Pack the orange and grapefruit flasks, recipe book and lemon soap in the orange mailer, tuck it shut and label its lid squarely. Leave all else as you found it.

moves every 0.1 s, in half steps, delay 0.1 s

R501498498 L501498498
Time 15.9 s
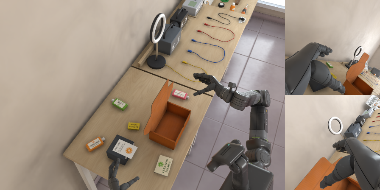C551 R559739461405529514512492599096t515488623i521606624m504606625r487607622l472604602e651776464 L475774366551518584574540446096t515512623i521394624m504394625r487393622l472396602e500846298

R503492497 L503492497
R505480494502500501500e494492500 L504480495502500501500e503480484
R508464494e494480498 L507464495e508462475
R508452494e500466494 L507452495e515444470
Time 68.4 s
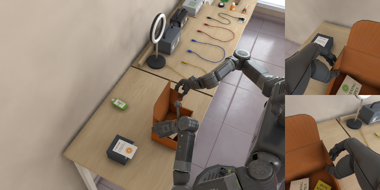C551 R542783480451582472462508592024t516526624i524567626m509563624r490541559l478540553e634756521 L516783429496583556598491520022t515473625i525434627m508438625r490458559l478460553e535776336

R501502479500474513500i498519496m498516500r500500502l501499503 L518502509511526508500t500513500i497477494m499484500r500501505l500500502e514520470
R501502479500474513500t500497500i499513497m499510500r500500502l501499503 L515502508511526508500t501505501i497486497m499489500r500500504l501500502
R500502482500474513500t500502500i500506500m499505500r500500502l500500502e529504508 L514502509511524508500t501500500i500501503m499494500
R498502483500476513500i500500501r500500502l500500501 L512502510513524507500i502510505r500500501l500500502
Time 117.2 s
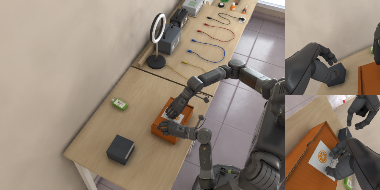C551 R537804461465593514450494414029t514525624i521569625m504569625r487570621l473572609e629770516 L518789427435572525570570483018t515470624i524437626m507437625r490459566l479461560e574819348

R545484470
R543504474
R526518485
R511522495
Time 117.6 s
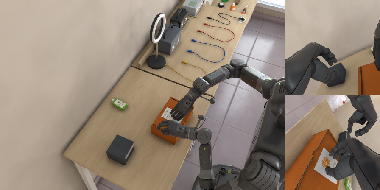C551 R543803457465592514450494414029t515524624i521569625m504569625r487570621l473572609e632770517 L518789427435571525570570483018t515470624i524437626m507437625r490459566l479461560e574819348

R503516496
hold
hold
R500504500
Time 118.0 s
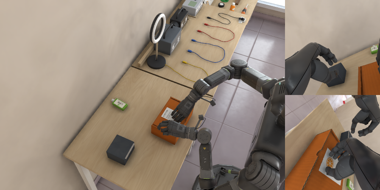C551 R544805457465592514450494414030t514524624i521569625m504569625r487570621l473572609e633771517 L518789427435571525570570483018t515470624i524437626m507437625r490459566l479461560e574819348

hold
Rt501500501
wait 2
R501476502t502493500i500506500m500507500r500506500l500506500 Lt500506500i500494500m500494500
R505450509498502501500t502486500i500512500m500512500r500512500l500509500 Lt500511500i500488500m500488500
R522436529493510504500t501484500i500514500m500514500r500513500l500513500 Lt500515500i500485500m500485500
R540444551490520503500t499491500i500509500r500509500
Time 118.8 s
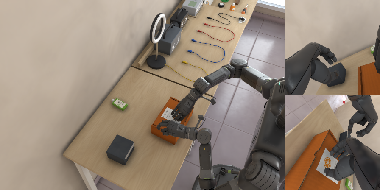C551 R544801457465593514449494414043t516518625i521576625m504576625r487576621l473577609e633769518 L518789427435571525570570483029t515475624i524431626m507431625r490459566l479461560e574819348

R554454567488526504500l500505500e589472533
R558460574487528505500e600470529
R559464575487528505500
R559464575487530505500
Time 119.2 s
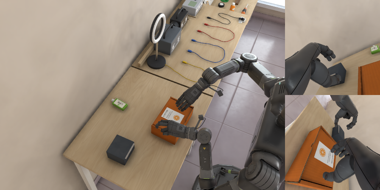C551 R554792470464593512437486424060t515509625i521584625m504584625r487585621l472587609e649764524 L518789428435571525570570483050t515486624i524421626m507421625r490459566l479461560e574819348

R557464572487530505500
R554466571488528504500
R545472558490522503500
R534478543492516502500
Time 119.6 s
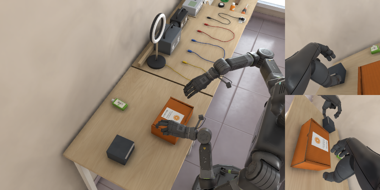C551 R565785485463592511424477440061t515509625i521584625m504584625r487585621l473587609e670758526 L518789428435571525570570483051t515486624i524420626m507421625r490459566l479461560e574819348

R518488522496510502500
R505494509
hold
hold
